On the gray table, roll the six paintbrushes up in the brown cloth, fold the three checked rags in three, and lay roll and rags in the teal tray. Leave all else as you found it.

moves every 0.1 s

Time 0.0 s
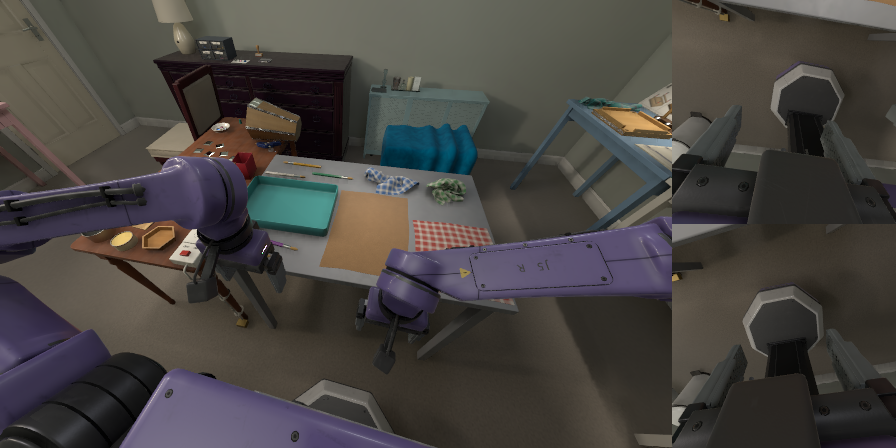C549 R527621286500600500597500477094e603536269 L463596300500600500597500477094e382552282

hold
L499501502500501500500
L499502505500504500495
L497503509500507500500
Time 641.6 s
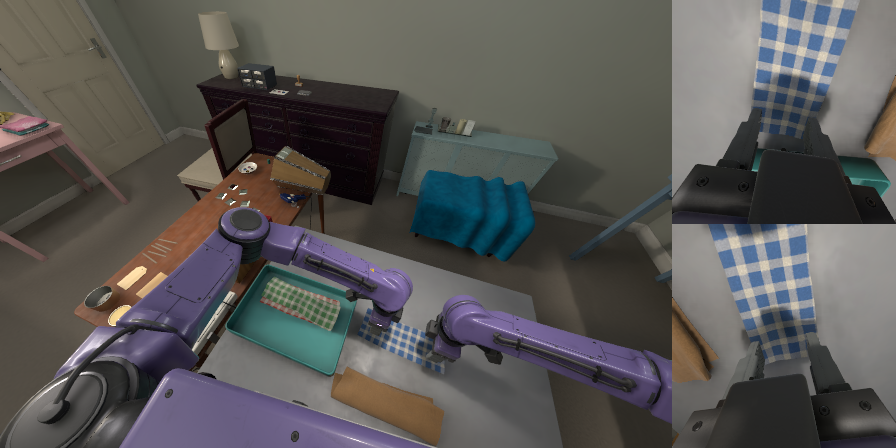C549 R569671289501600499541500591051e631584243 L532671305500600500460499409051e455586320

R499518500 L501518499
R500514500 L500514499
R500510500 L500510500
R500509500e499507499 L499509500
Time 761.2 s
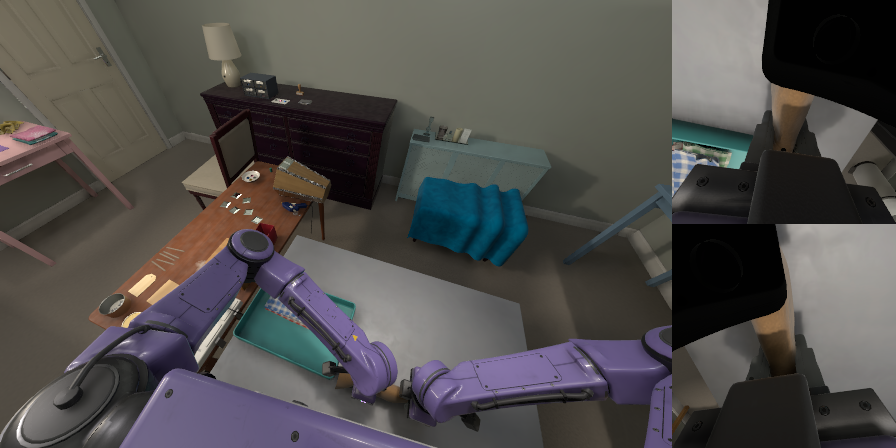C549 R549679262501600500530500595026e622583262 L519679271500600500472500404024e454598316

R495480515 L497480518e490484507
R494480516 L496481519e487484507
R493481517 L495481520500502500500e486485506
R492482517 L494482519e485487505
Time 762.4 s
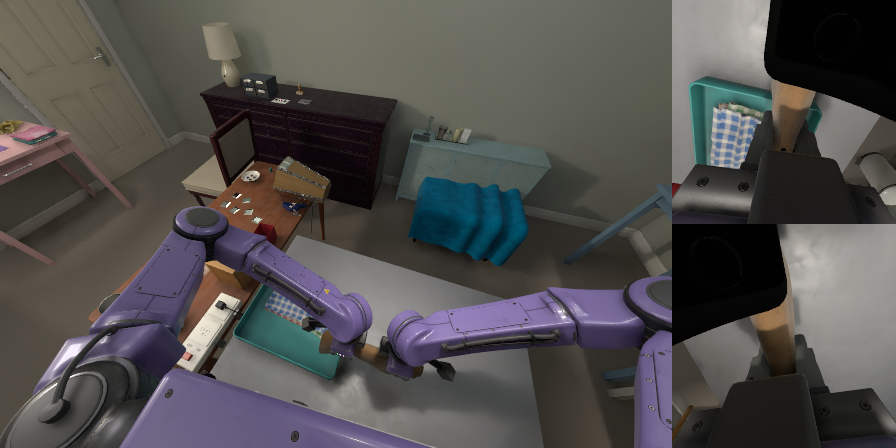C549 R537665280501600500531500595026e612572274 L507665289501600499471500404024e434585320

R476496512500501501500 L479496515e474494497
R475497512 L478497514e474496495
R474498511 L477498513e472496494
R474498510 L477499513500502500500
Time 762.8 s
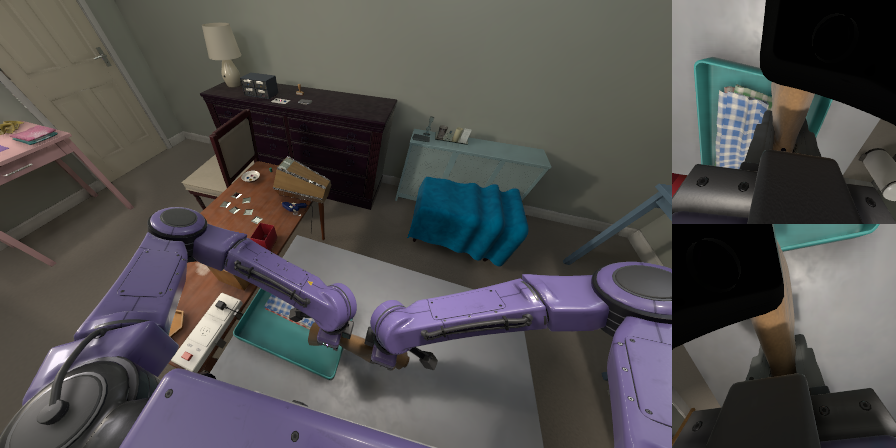C549 R530664284501600500532500595026e605573280 L500664293500600500470500405024e424584318

R474499510500501500500e477504515 L477500512
R474499510e476505514 L477500512
R474499510e478507512 L477499512
R474499510e477503512 L477499513501502500500
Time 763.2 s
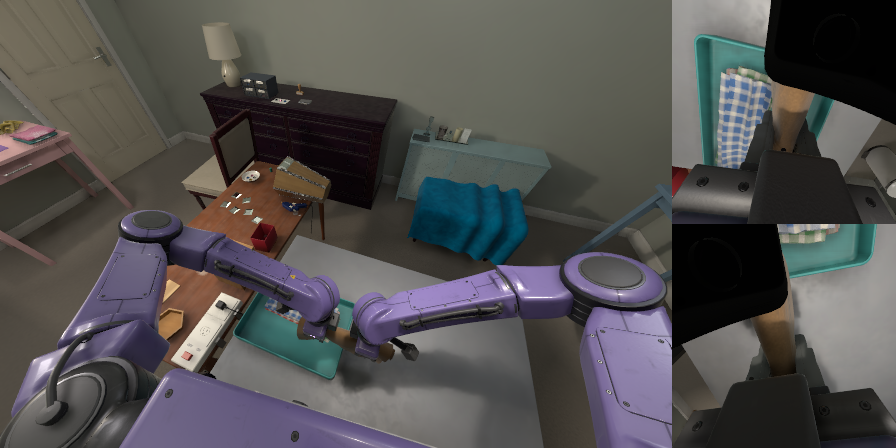C549 R521665288501600500533500594026e597574285 L491664298500600499469499405024e414583315

R474499509500501501500e476504511 L477500513
R473500509e478505510 L476500512
R473499510 L476499512501502501500
R474499510 L476499512
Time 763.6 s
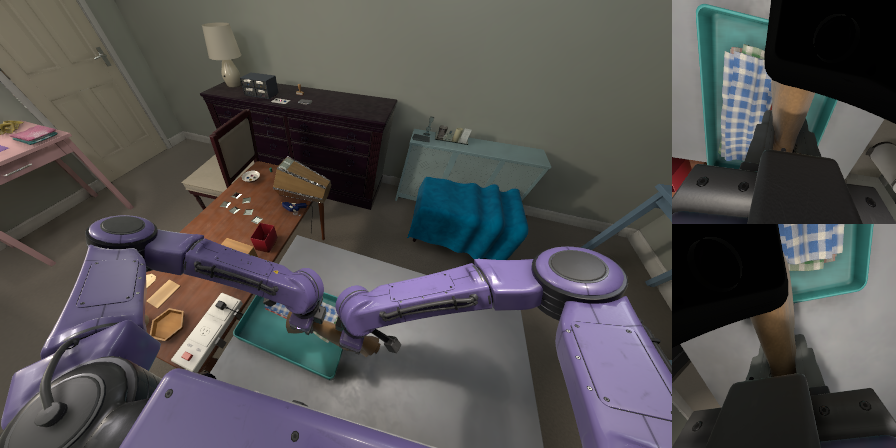C549 R512665292501600500534500594026e590575288 L483664302500600500468500405024e405581310

R474499510499501501500 L477500512
R474499509 L477500512500502500500
R474499509 L477500512
R474499509e478506505 L476500512
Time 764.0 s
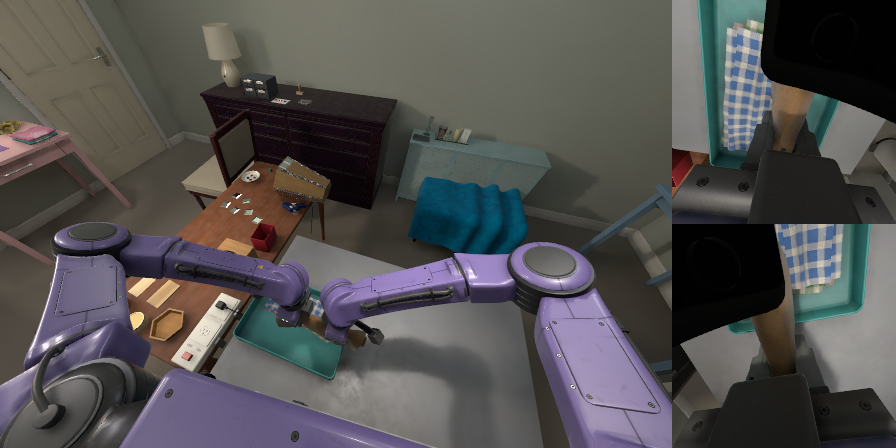C549 R505665295501600499535500594026e581576291 L475664306501600499467500406024e397579304

R474500510e477507505 L476500512e479499481
R474501509500501500500e477509504 L476501511501502501500
R474503508 L477503511
R474503508 L477504510
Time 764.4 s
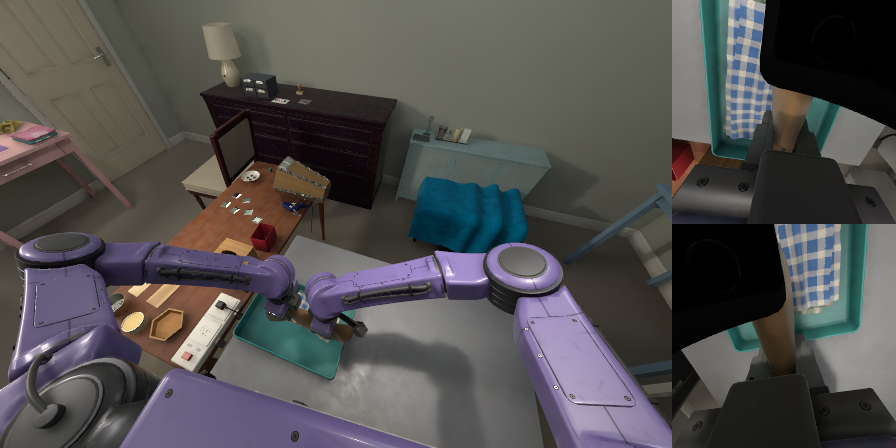C549 R497665299501600500536500593026e574578292 L467665310500600500466500406024e390579298

R474505508 L477506510
R475506508500500501500 L477508509
R477507507 L480508508
R480506505e484511499 L483507507
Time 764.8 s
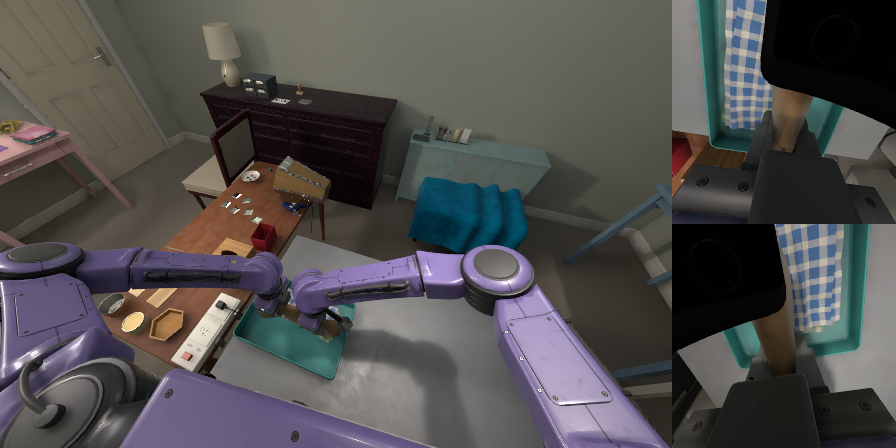C549 R489667303501600500536500593026e565581293 L459667314500600500466500406024e385578292

R484505503500501501500e487509499 L487506506
R488504502 L491504504500502500500
L495502502
hold
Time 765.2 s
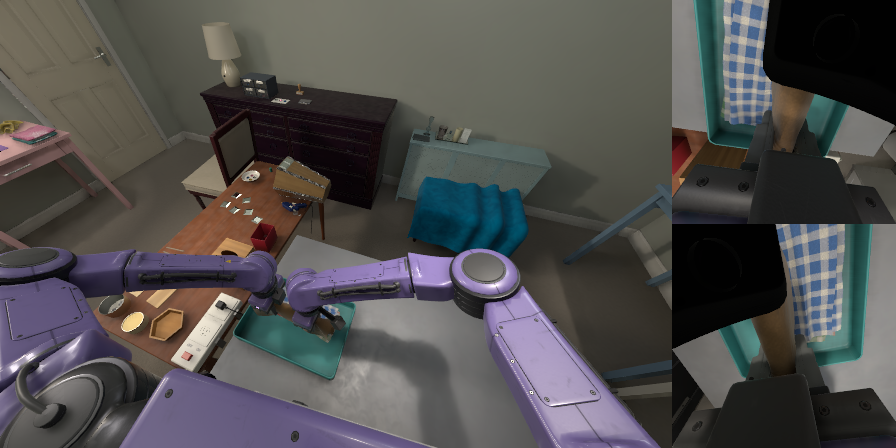C549 R485669304501600500537500593026e562583293 L455669315500600500465500406024e384578290

hold
hold
hold
hold
hold
R498499498
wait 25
R498501499 L501501500
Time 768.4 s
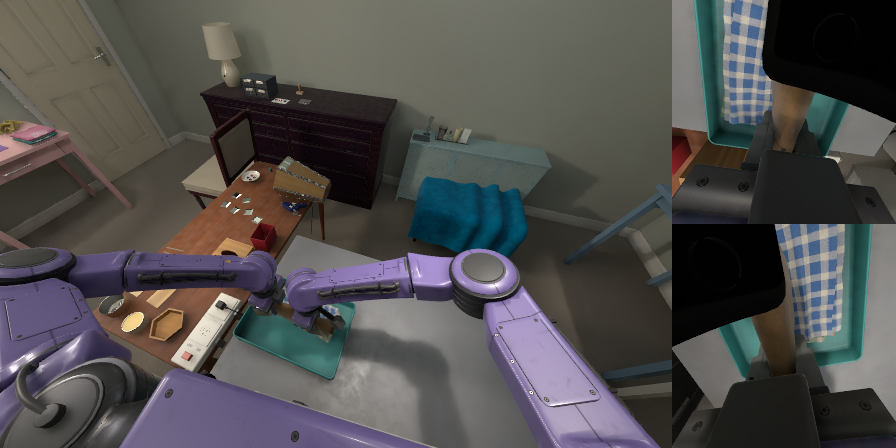C549 R485669304501600500537500593026e561583293 L455669315500600500465500406024e383578290

R499502500 L501503501
R500504501 L502504503
R500505503 L502506504
R500507504 L503508505
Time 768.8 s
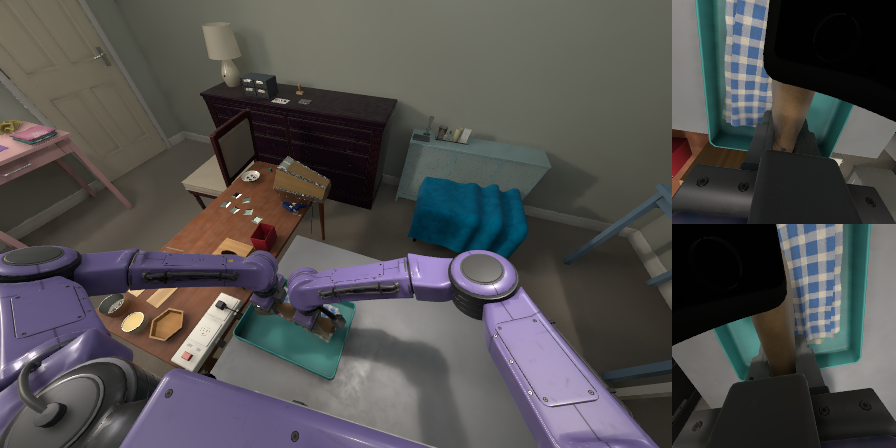C549 R485671306501600500537500593026e561584293 L456670317500600499465500406024e384579291

R501509504 L503509505
R500511503 L502511504
R499512501 L502512502
R498512498 L500512499
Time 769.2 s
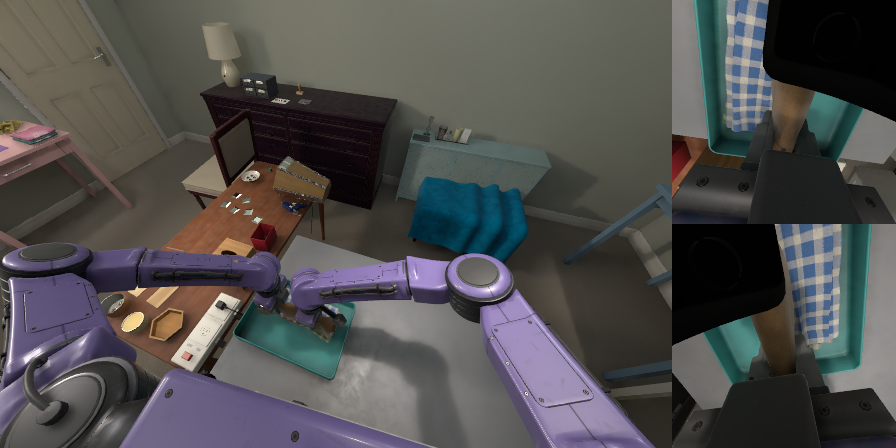C549 R486675307501600500537500593026e561586292 L456674318500600499465499406024e386580293

R497512495e497510498 L500512496
R496511493e496509498 L499511494
R496510491e497509498 L498510493
R495509490 L498509491
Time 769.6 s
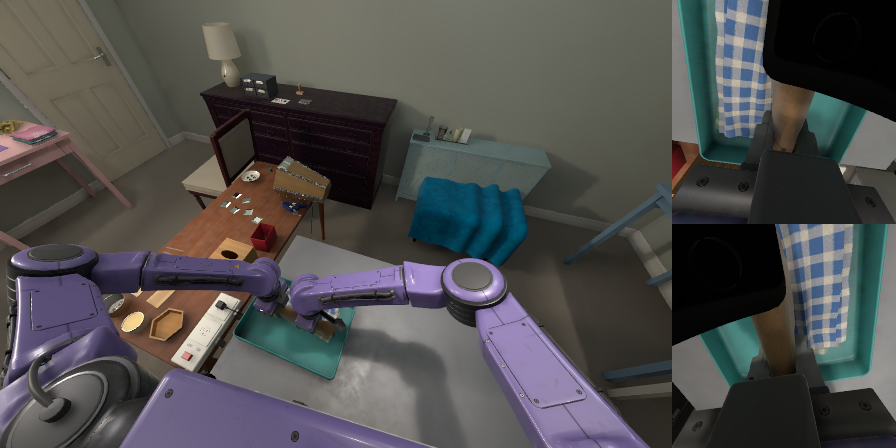C549 R485679305501600500537500593026e560589292 L456678316500600499465500406024e387581294

R494508489 L497508490
R494508488 L497507489
R494507488 L497507489
R494507487 L497507489
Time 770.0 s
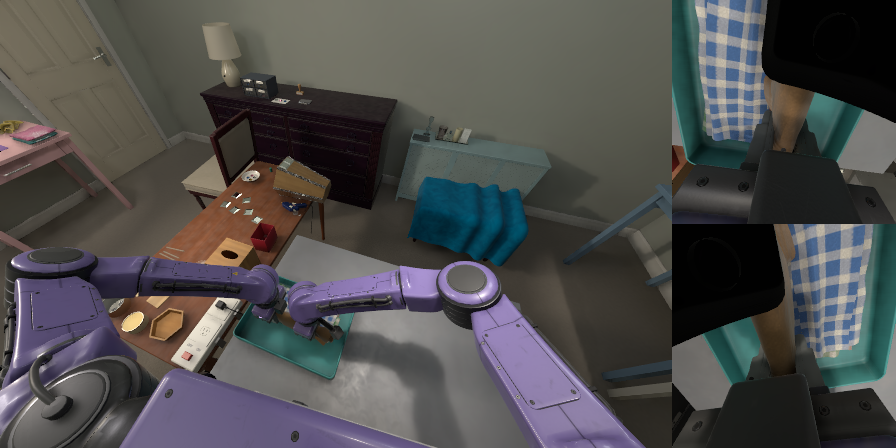C549 R484681302501600500537500593026e559590291 L454681313500600500465500406024e386582293

R494507488 L497507489
R494508488 L497508489
R494508488 L497508490
R494509488 L497509490
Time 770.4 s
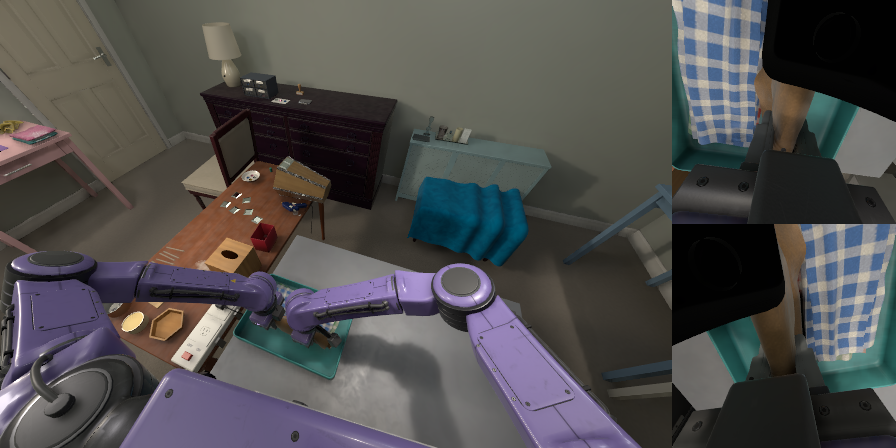C549 R482684299501600500537500593026e557591291 L453684309500600499465500406024e385583292

R494509489 L497509490
R495509489e496509497 L497509490
R495509489 L497509490
R495509489 L498509491
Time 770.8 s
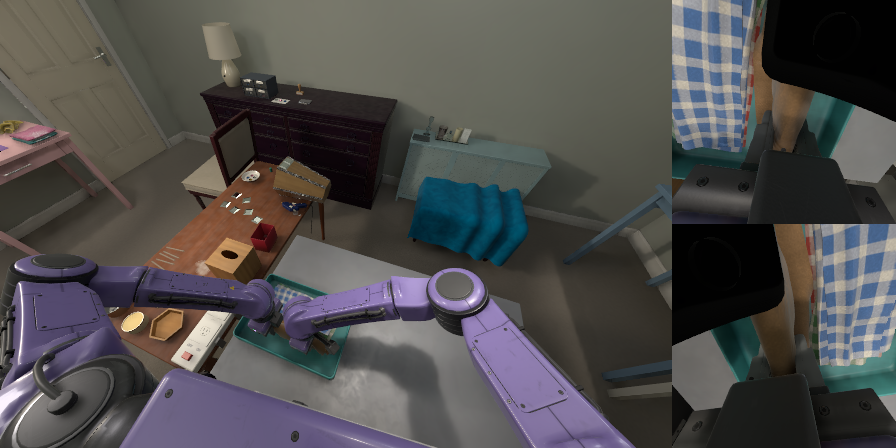C549 R481688295501600500537500593026e555594290 L452688306500600499465500406024e385584291

R495510490 L498510492e500506498
R495511491 L498510493
R496511492 L498511494
R496510494 L499510496
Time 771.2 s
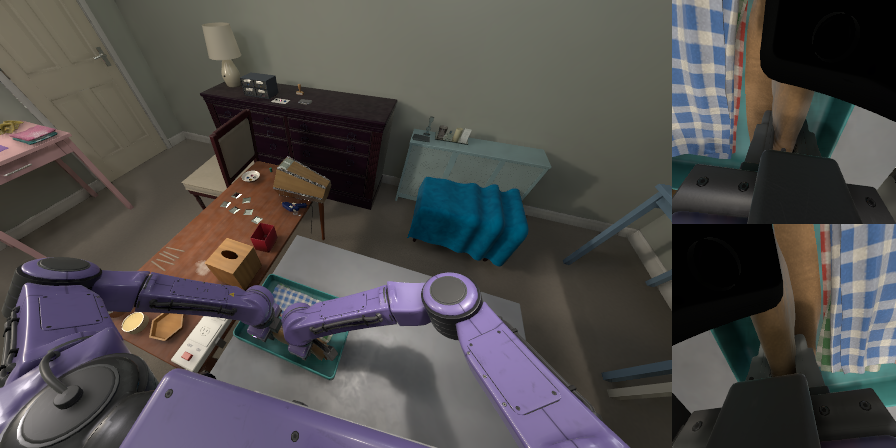C549 R480692293501600500537500593026e554596289 L451692304500600499465500406024e385586291

R497509495 L500509497
R497507496 L500507498
R498505496 L500505498
hold
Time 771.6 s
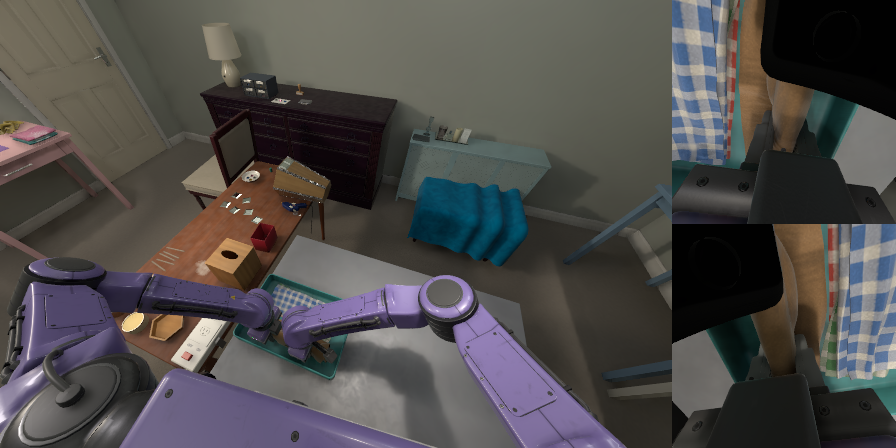C549 R480694293501600500537500593026e553598288 L451694303500600499465500406024e386587291

R498502497
hold
hold
hold
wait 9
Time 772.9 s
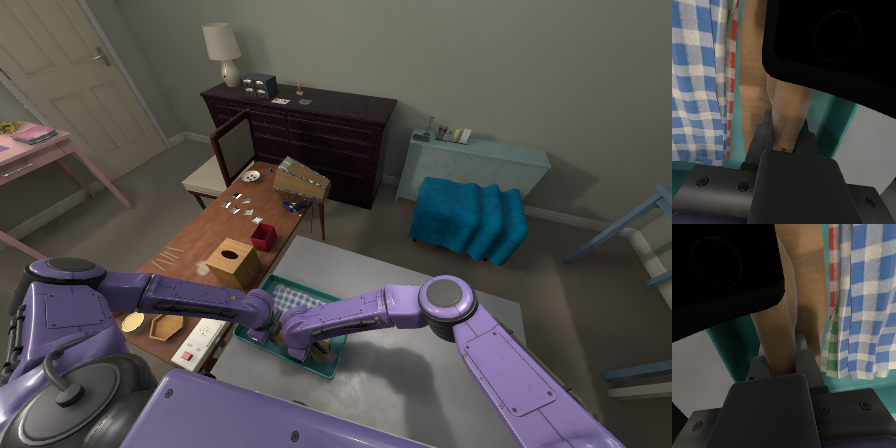C549 R480694292501600500537500593026e552598288 L450694303500600499465500406024e386587291

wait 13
R498502498
hold
hold
hold
hold
R498501498499500500510 L501501500501501500510
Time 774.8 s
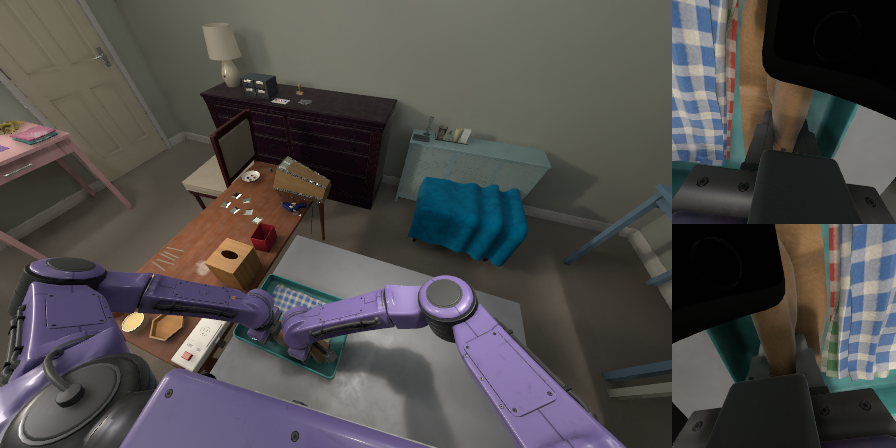C549 R480694292501600500537500593028e552598288 L450694303500600500465500406024e386587291

L501501500501501500503
R499501500500500500495 L500500500500501501506
hold
hold
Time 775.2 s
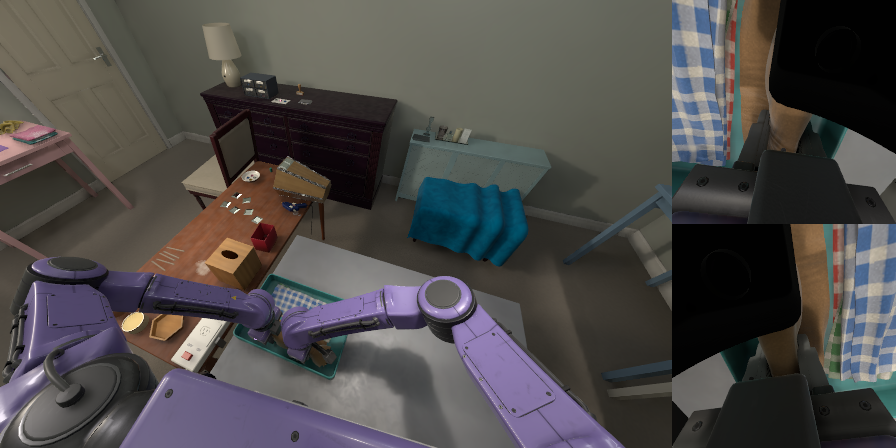C549 R479694292501600500537500593031e552598288 L451694303500600500464500407032e386587292

L501500501
hold
hold
L500500500
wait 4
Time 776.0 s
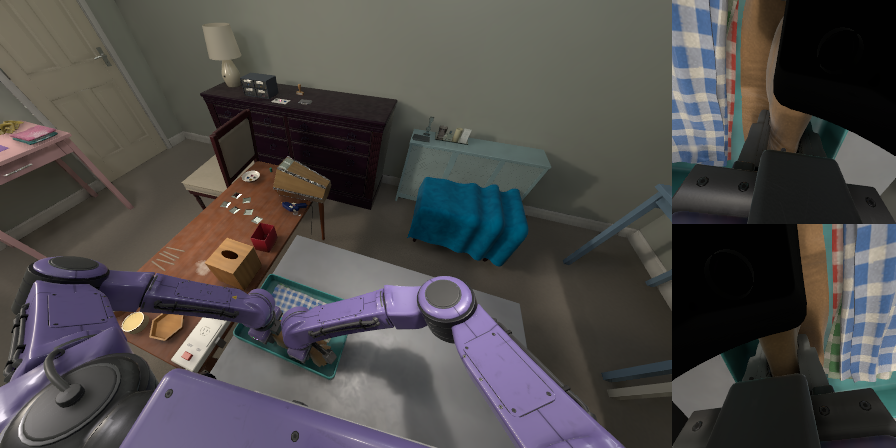C549 R480694292501600500537500593031e552598288 L451694303500600500464500407032e386587292

hold
hold
hold
hold
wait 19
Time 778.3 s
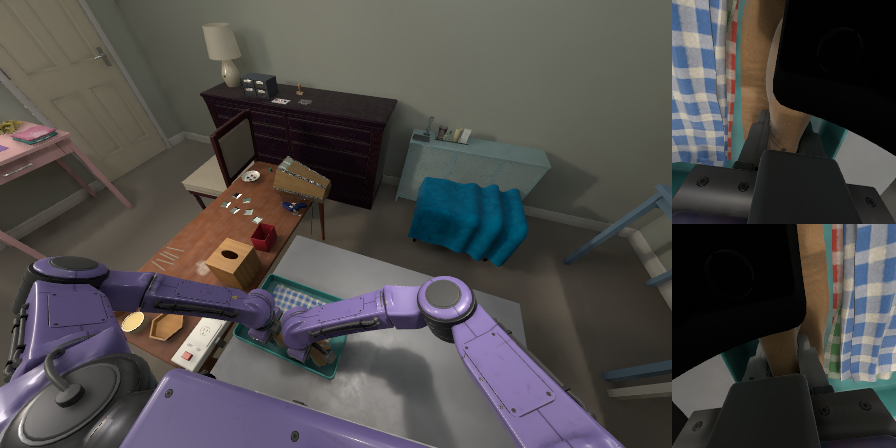C549 R480694292501600500537500593031e552598288 L451694303500600500464500407032e386587292

hold
hold
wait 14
R501500500500500500507 L500500500500500500506
hold
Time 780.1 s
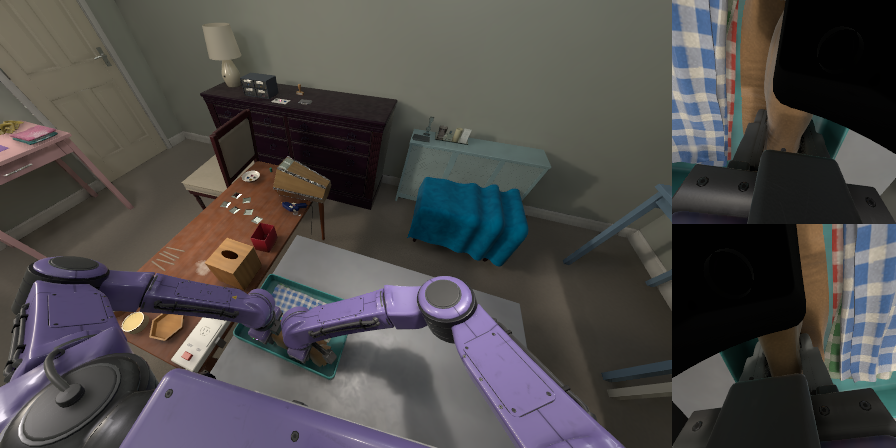C549 R480694292501600500537500593038e552598288 L451694303500600500464500407038e386587292

hold
R500499500 L500499500
hold
hold
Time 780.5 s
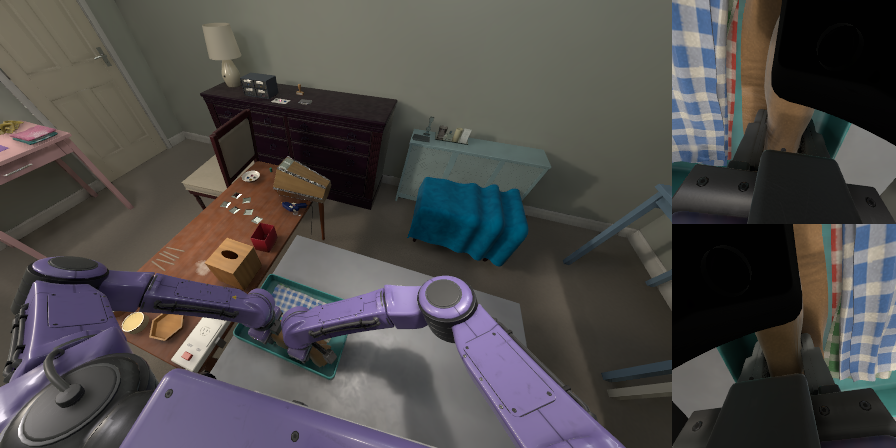C549 R480694292501600500537500593038e552598288 L451694304500600500464500407038e386587292

R500500500
hold
hold
hold
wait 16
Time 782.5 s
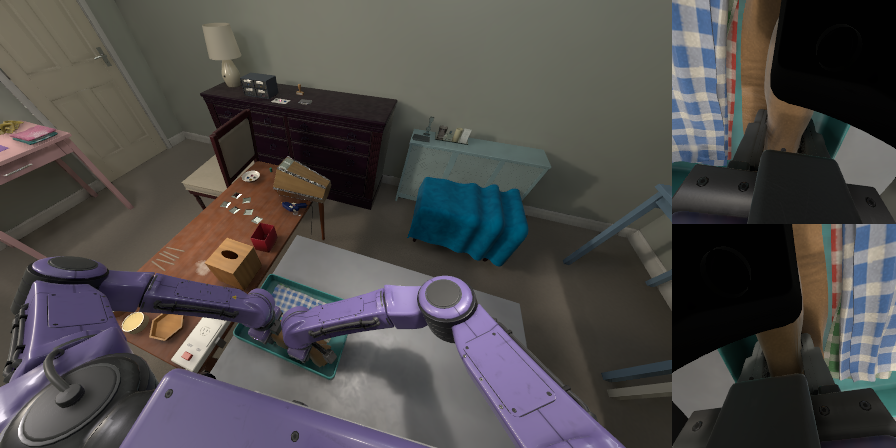C549 R480694292501600500537500593038e552598288 L451694303500600500464500407038e386587292

hold
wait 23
R500500500500500500506 L500500500500500500506
hold
hold
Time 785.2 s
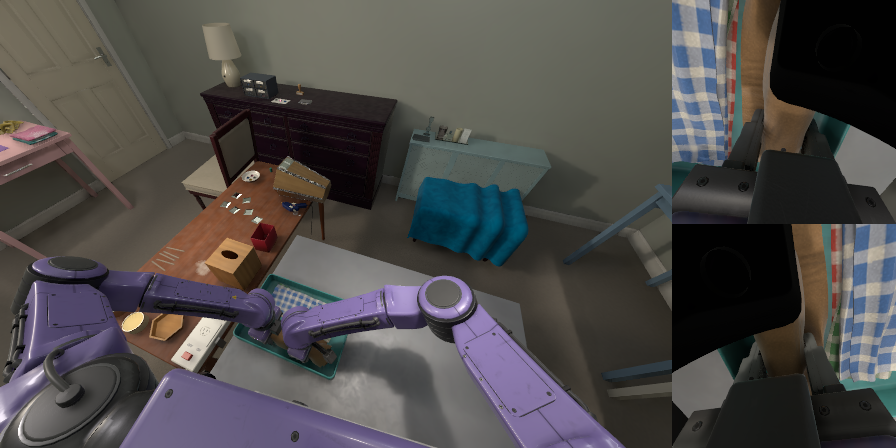C549 R480694292501600500537500593044e552598288 L451694304500600500464500407044e386587292

hold
hold
hold
hold
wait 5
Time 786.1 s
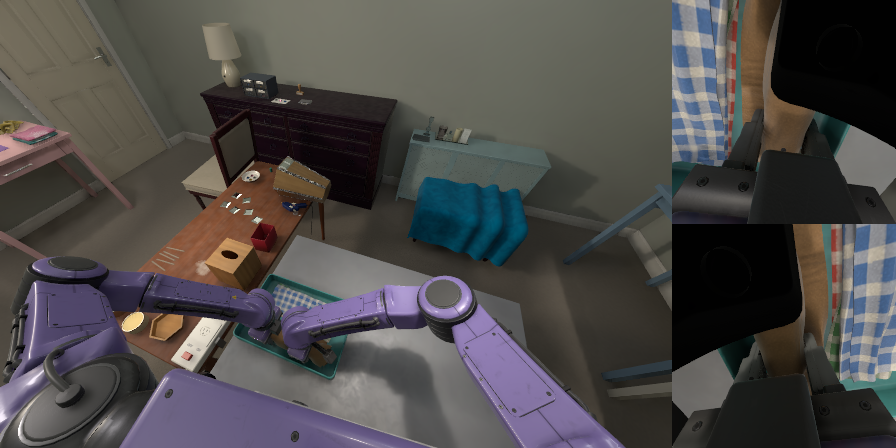C549 R480694292501600500537500593044e552598288 L451694304500600500464500407044e386587292

hold
L501500501
hold
hold
hold
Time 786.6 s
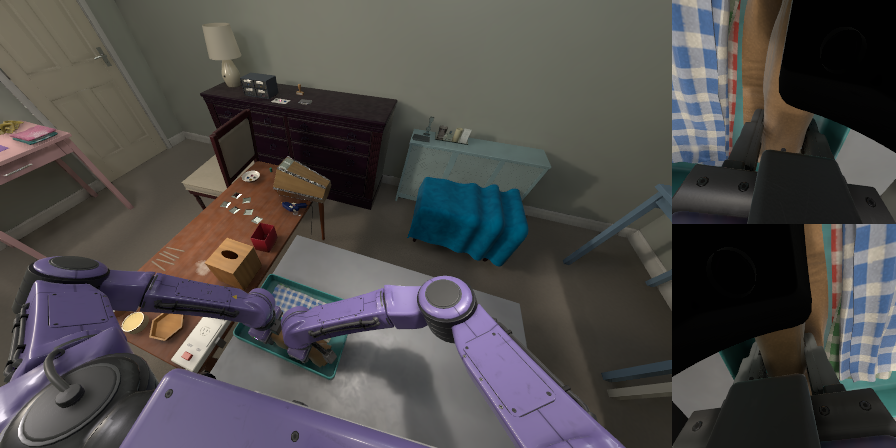C549 R480694292501600500537500593044e552598288 L451694304500600500464500407044e387587292

hold
hold
hold
hold
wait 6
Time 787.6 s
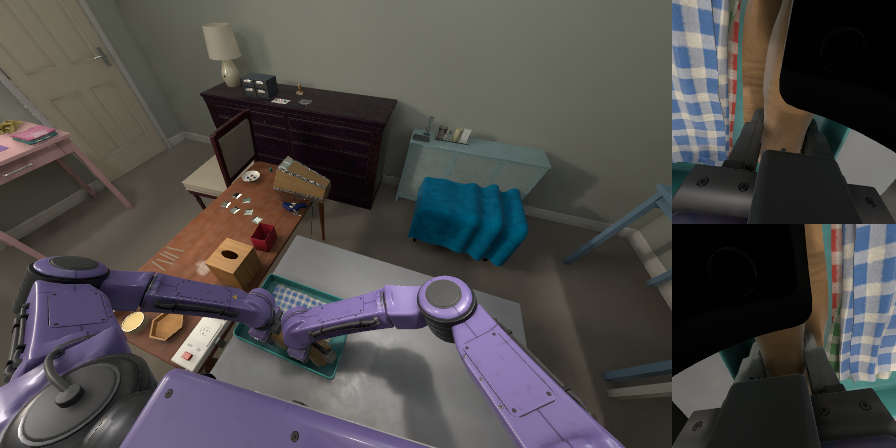C549 R480694292501600500537500593044e552598288 L451694304500600500464500407044e387587292

hold
hold
hold
hold
hold
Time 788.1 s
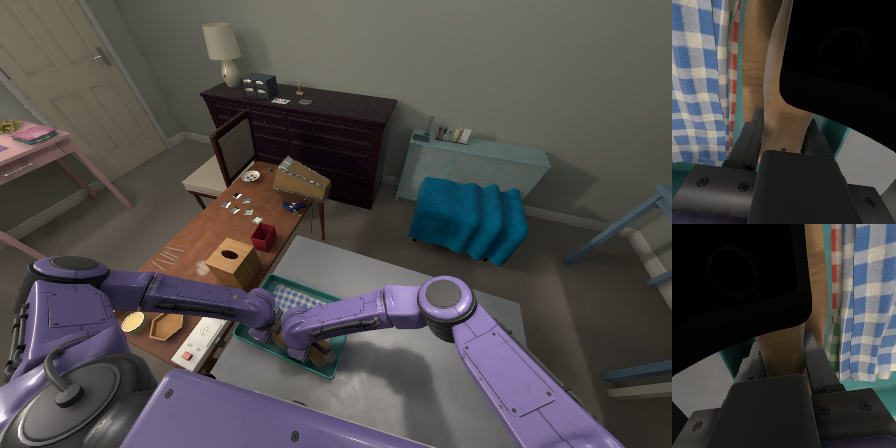C549 R480694292501600500537500593044e552598288 L451694304500600500464500407044e387587292

hold
hold
hold
hold
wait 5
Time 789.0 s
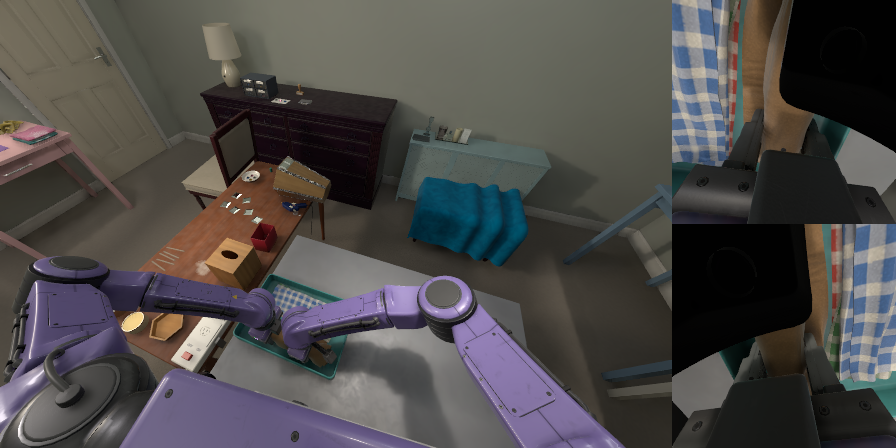C549 R480694292501600500537500593044e552598288 L451694304500600500464500407044e387587292

hold
hold
hold
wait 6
R501499500500500500506 L500499500500500500506
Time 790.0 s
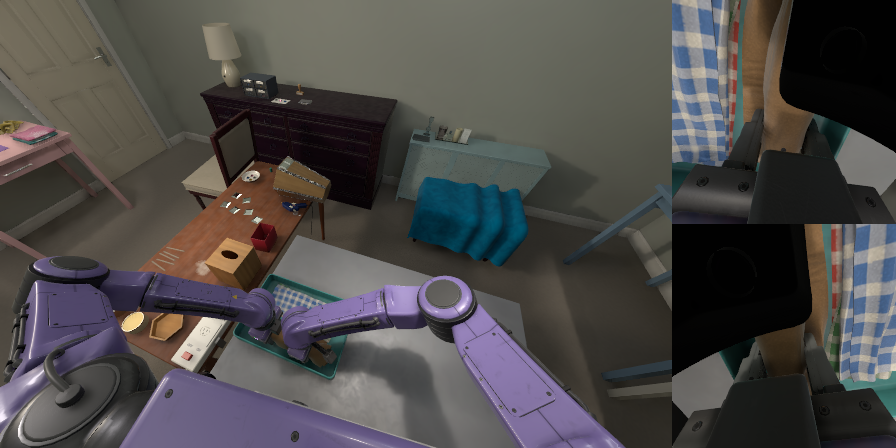C549 R480694292501600500537500593044e552598288 L451694304500600500464500407044e387587292

R501499501
hold
hold
hold
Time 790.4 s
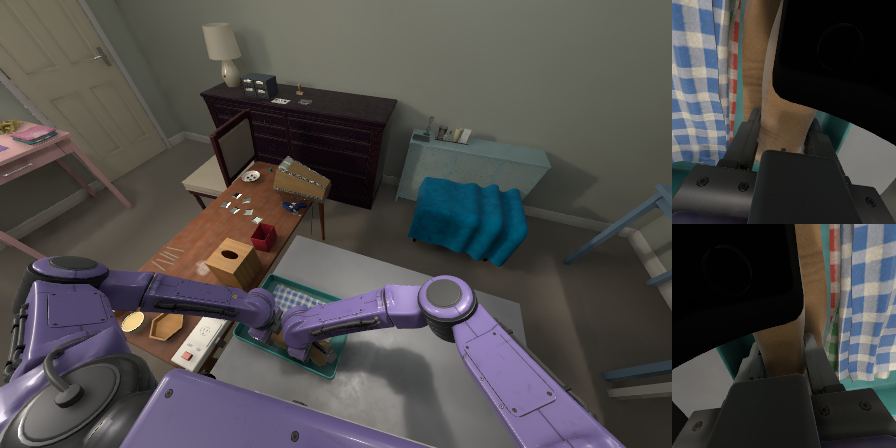C549 R480694292501600500537500593044e552598288 L451694304500600500464500407050e386587292

hold
hold
hold
hold
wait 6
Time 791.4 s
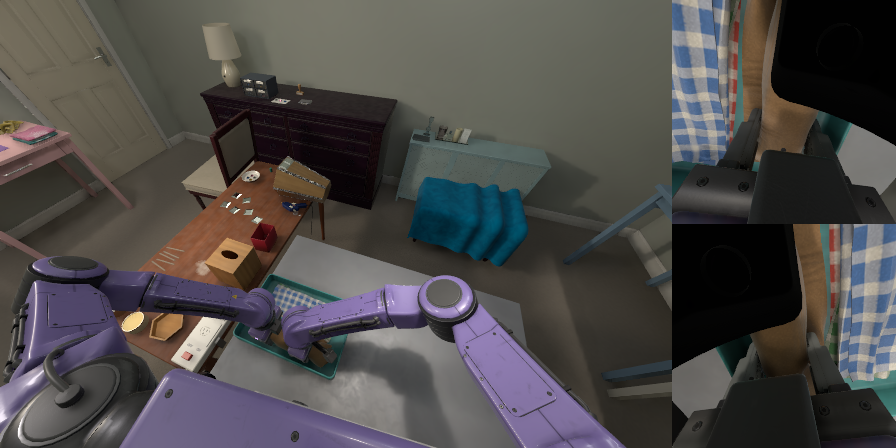C549 R480694293501600500537500593050e552598288 L451694304500600500464500407050e386587292

hold
hold
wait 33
R500500500500500500504 L500500500500500500504
hold
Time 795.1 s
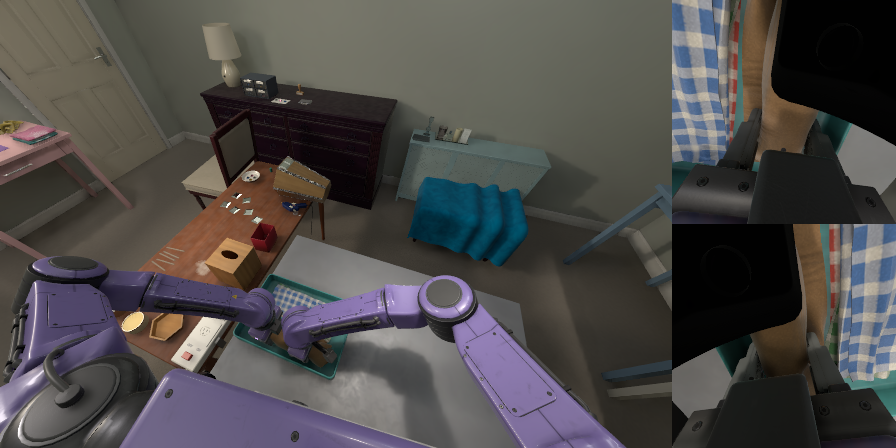C549 R480694293501600500537500593054e552598288 L451694304500600500464500407054e386587292

R500499500 L500499500
R500497500e503501500 L500497500
R500494500 L501495500
R500492500 L501492500
